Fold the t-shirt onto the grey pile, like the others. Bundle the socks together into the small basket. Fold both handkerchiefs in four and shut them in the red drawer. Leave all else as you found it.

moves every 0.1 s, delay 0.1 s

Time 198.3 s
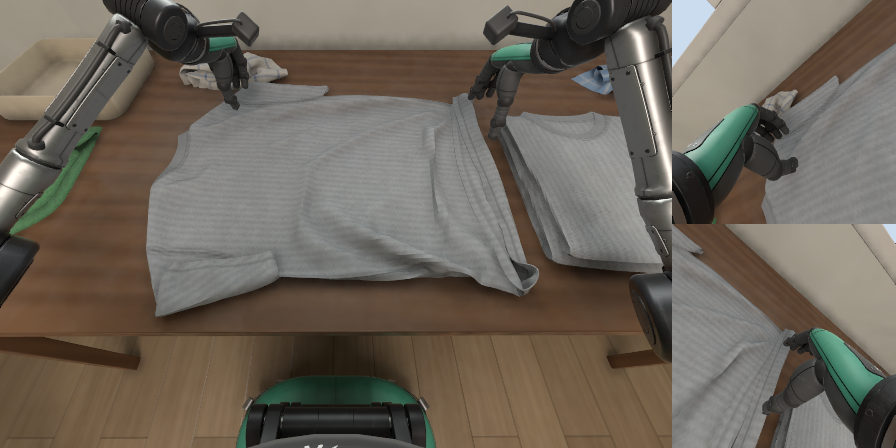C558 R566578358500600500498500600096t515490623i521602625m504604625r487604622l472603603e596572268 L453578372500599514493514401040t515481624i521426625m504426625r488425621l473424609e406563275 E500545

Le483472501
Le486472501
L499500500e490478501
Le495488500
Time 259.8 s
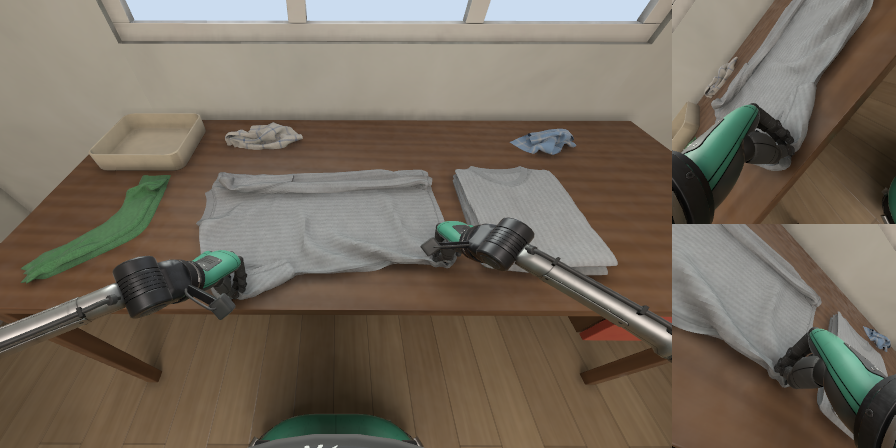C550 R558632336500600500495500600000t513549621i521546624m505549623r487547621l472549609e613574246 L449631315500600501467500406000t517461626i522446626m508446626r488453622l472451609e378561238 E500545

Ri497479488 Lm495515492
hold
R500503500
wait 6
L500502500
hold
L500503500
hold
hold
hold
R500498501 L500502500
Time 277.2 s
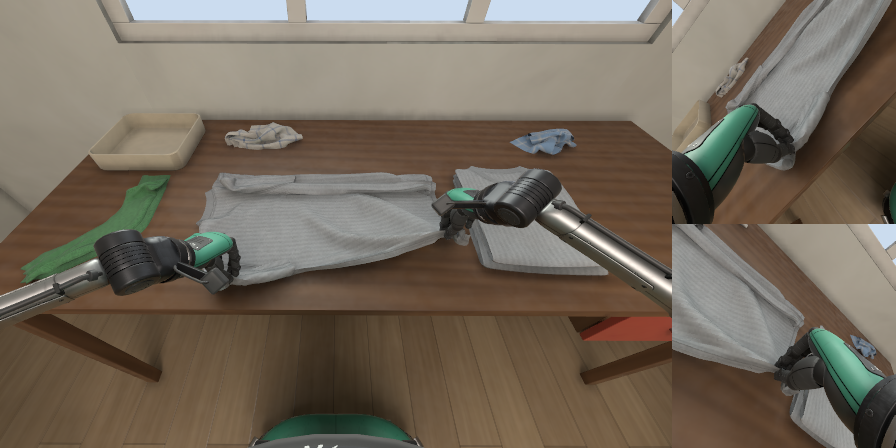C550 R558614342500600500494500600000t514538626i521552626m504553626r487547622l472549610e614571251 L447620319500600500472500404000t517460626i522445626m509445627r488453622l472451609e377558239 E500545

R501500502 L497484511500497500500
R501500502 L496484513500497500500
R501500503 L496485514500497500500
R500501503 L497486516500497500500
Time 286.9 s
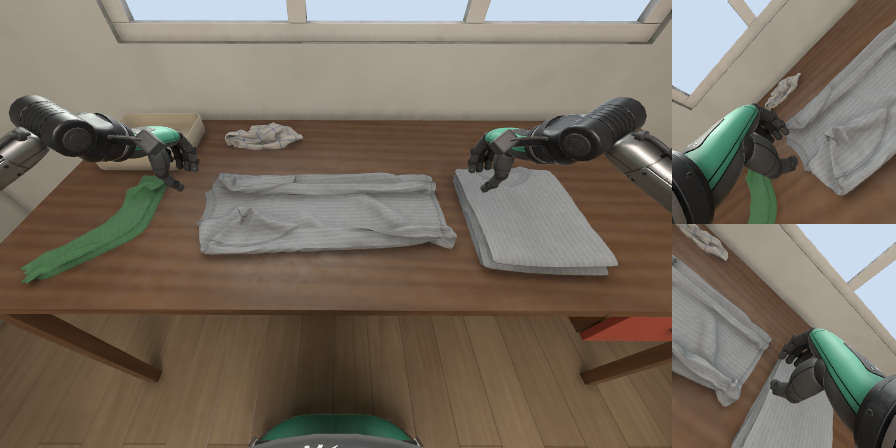C550 R571590357499599514487486598036t515521624i521573625m504573625r488573621l472575609e617563255 L426590357503599513479513403037t515479624i521427625m504427625r488427622l472425609e381559253 E500545

R468502494499507500500 L536502518498511501500r500499500
R465502494499508500500 L540502520499512501500
R464501493498508500500 L541501520499513502500
R464500493498507500500 L541501519498513502500
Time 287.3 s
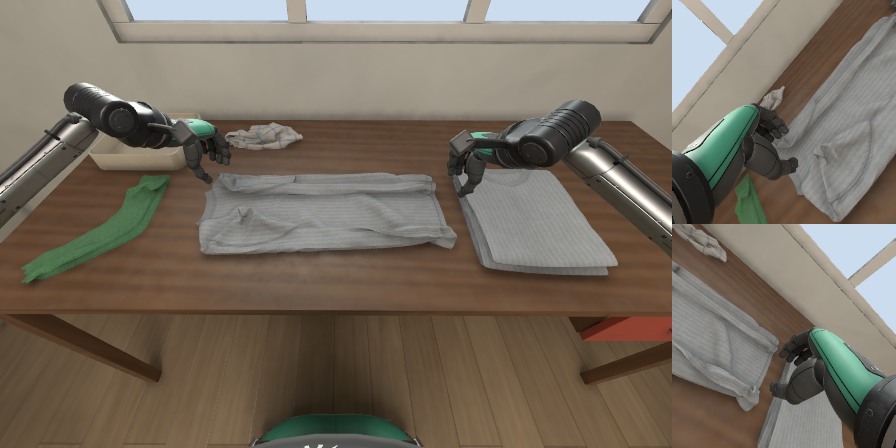C550 R558591354499599512496488599041t515519624i521575625m504575625r488576621l472577609e611569260 L440591364503599510464510407041t515481624i521425625m504425625r488425622l472422609e390564265 E500545

R465501493498507500500 L540500519499512501500
R465502493499507501500 L540501519499512501500
R465501493499507501500 L540501519499512501500
R465501493498508500500 L540501519498513501500
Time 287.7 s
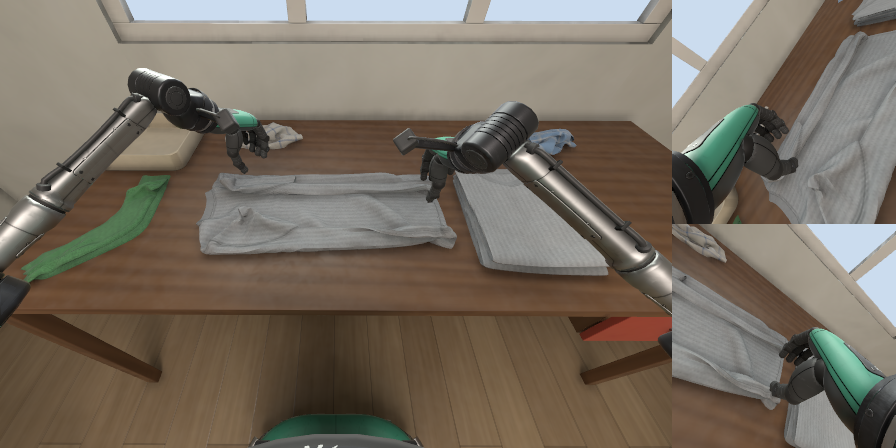C550 R543591351500600510507490599041t515519624i521575625m504575625r488576621l472577609e601574268 L458591373502600506447507416041t515481624i521425625m504425625r488425622l472422609e404565279 E500545

R465501493498508500500 L540501520498513501500
R464502493499507500500e472505518 L540501520499512501500
R465502494499507500500 L540501519499512501500
R465501493498507500500 L541501519499512501500
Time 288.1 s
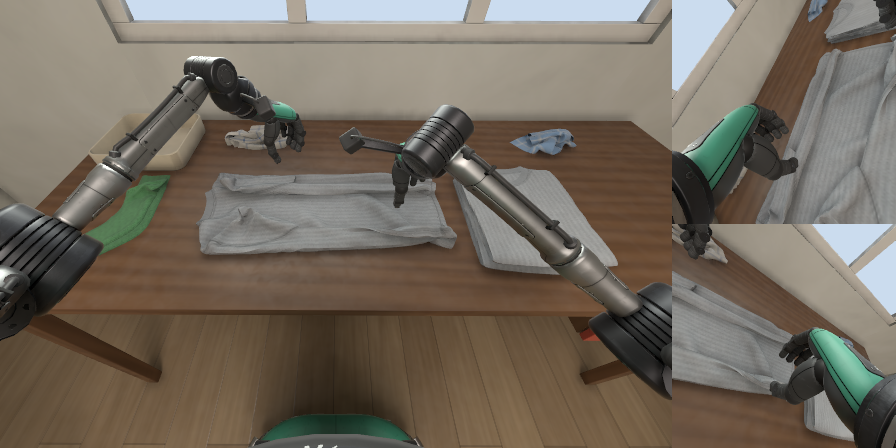C550 R528592348501600508519492598041t515519624i521575625m504575625r488576621l472577609e589578276 L475592381501600503431503427041t515481624i521425625m504425625r488425622l472422609e420561290 E500545

R466501493498507500500 L539500520499511501500
R472501494499506500500 L532500516500509501500
R480500496499504500500 L523500511500507500500
R490500497 L511500505500504500500
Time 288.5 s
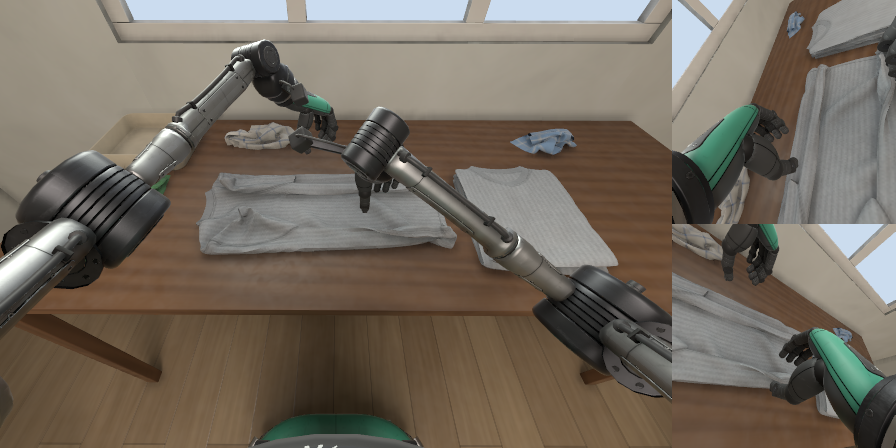C550 R514592345501600505529495596041t515519624i521575625m504575625r488576621l472577609e575579281 L491592389500600500420500440041t515481624i521425625m504425625r488425622l472422609e441551299 E500545

R497499499
hold
hold
R500500500 L500500501
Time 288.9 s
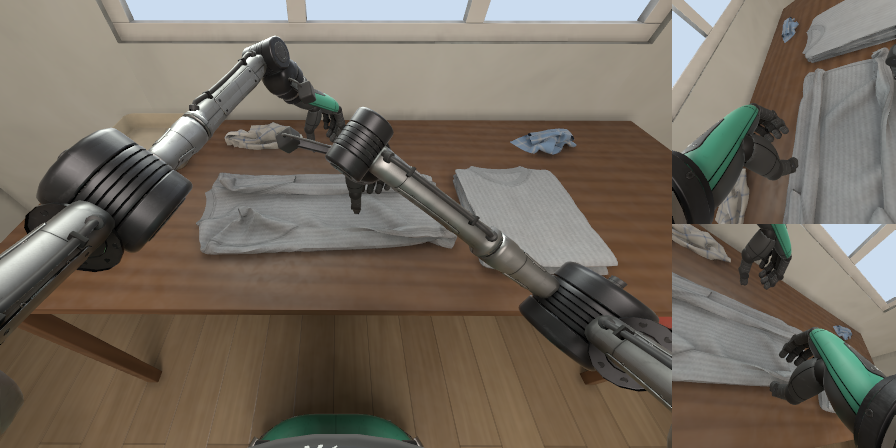C550 R511592344502600505530495595041t515519624i521575625m504575625r488576621l472577609e573579283 L494592390500600500418500443041t515481624i521425625m504425625r488425622l472422609e447547300 E500545

hold
B502499496
B506498484
B513496467
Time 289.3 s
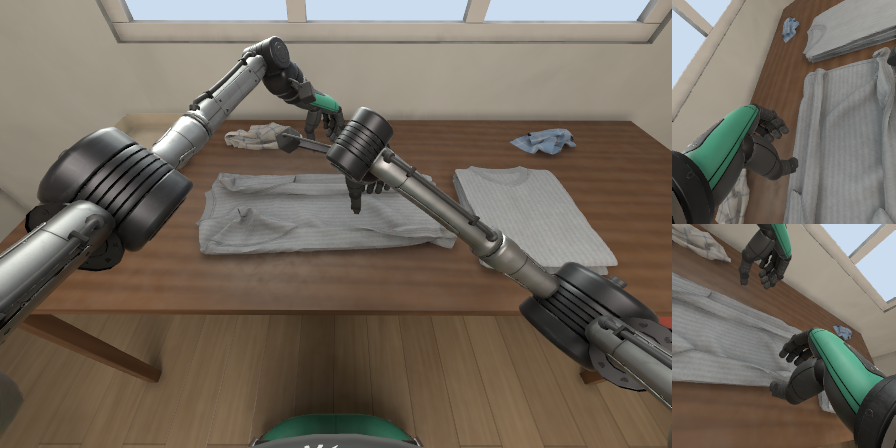C550 R511592345502600505530495595041t515519624i521575625m504575625r488576621l472577609e573579283 L494592391500600500418500443041t515481624i521425625m504425625r488425622l472422609e447547300 E500545

B519494452
B523492441
B525490435
B525490434
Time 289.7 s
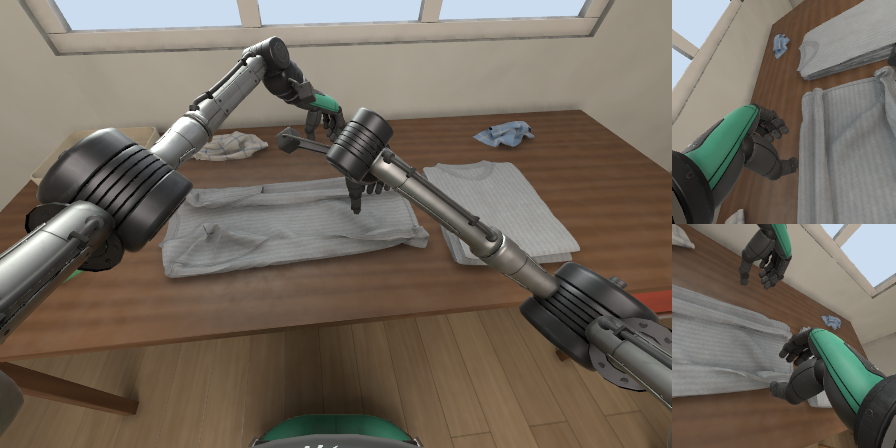C550 R511592344502600505530495595041t515519624i521575625m504575625r488576621l472577609e573579282 L494593390500600500418500443041t515481624i521425625m504425625r488425622l472422609e447547300 E500545

L501498498 B523491438
B520493448
B515495462
B509497478
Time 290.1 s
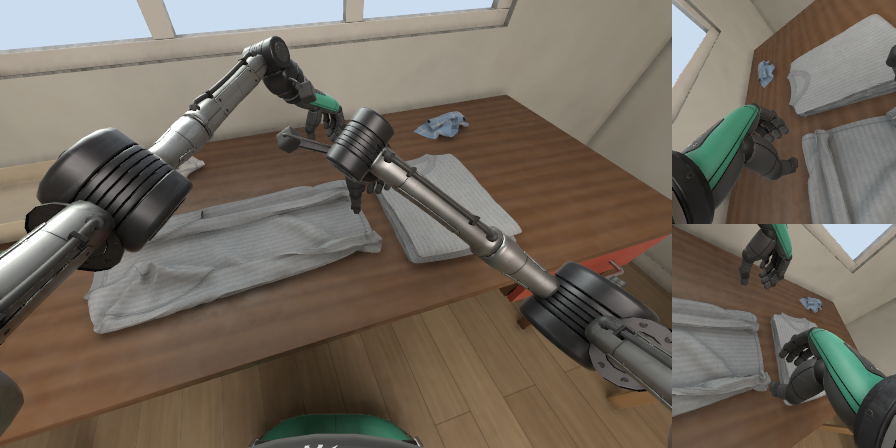C550 R511593344501600504530495595041t515519624i521575625m504575625r488576621l472577609e572579282 L494593390500600500418500443041t515481624i521425625m504425625r488425622l472422609e446547299 E500545

hold
hold
hold
hold
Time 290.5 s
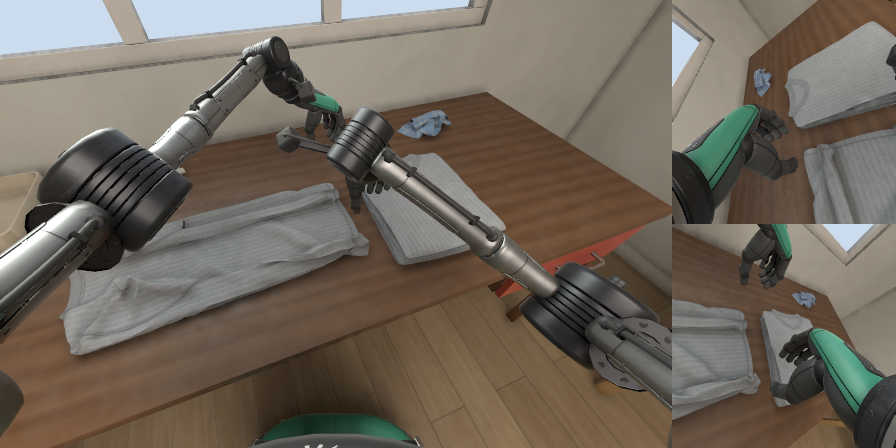C550 R511592344501600504530495595041t515519624i521575625m504575625r488576621l472577609e573579282 L494592390500600500418500443041t515481624i521425625m504425625r488425622l472422609e447547300 E500545

hold
hold
R500505500e494512496 L500505500e501508500
R500514499e488528493 L500514499e501522501
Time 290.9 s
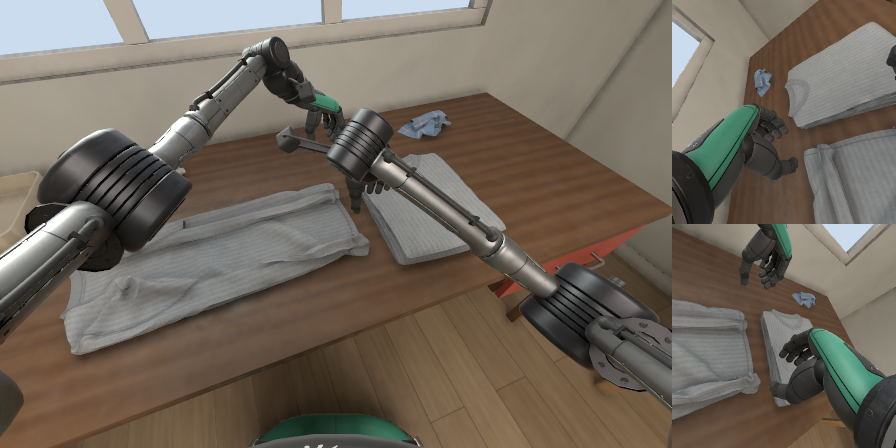C550 R511593344501600504530495595041t515519624i521575625m504575625r488576621l472577609e573579282 L494593390500600500418500443041t515481624i521425625m504425625r488425622l472422609e447547299 E500545

R499523499499500500500e485538492 L500524499499500500500e500533502
R500527501e485540491 L500528501e500537502
R500525501e487537493 L500525502e499535502
R500521500e489533496 L500521500e497533503
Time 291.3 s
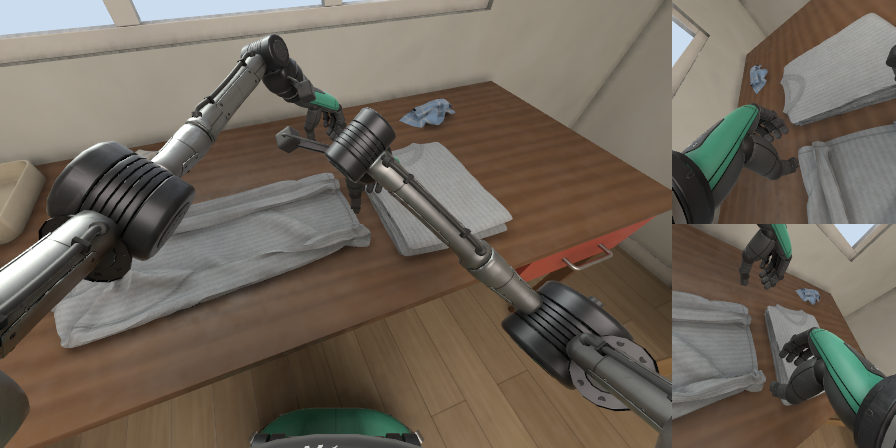C552 R511594342501600504530496595041t515519624i521575625m504575625r488576621l472577609e567586276 L494594388500600499418500443041t515481624i521425625m504425625r488425622l472422609e447552298 E500545

R500519499e489532496 L500518499e497533503
R500519498e487532496 L500518499e498533503
R500515499e485532497 L501515499e498532503
R500508500e482527498 Le498527504
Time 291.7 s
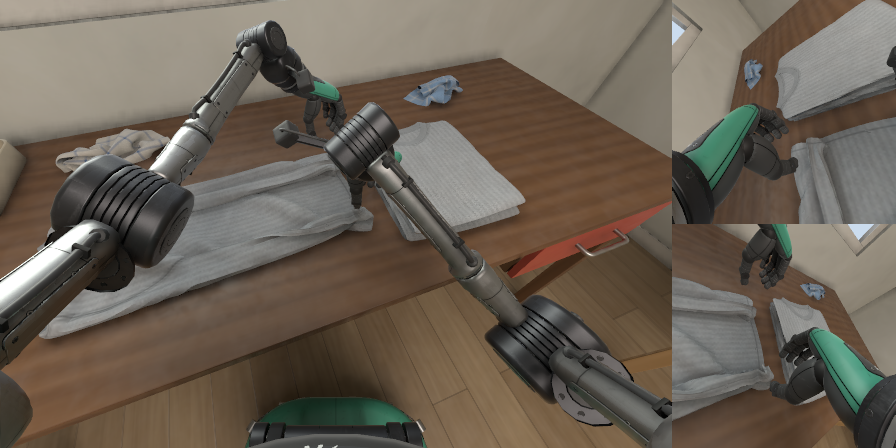C554 R511593338501600504530496595041t515519624i521575625m504575625r488576621l472577609e562590270 L494593384500600499418500443041t515481624i521425625m504425625r488425622l472422609e446556295 E500545

R500501500e486515497 L500499500501500500500
Re494504497
hold
hold
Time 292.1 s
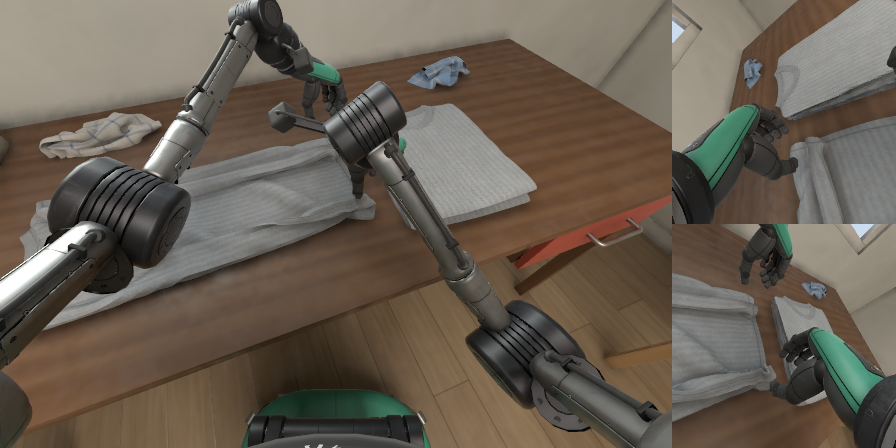C555 R511588335501600504530496595041t515519624i521575625m504575625r488576621l472577609e557591266 L494588381501600500418501442041t515481624i521425625m504425625r488425622l472422609e445558293 E500545

R500501500
R500503501 L500504500
R500506501500501500500 L500507500
R501511501500502500500 L501511499500501500500
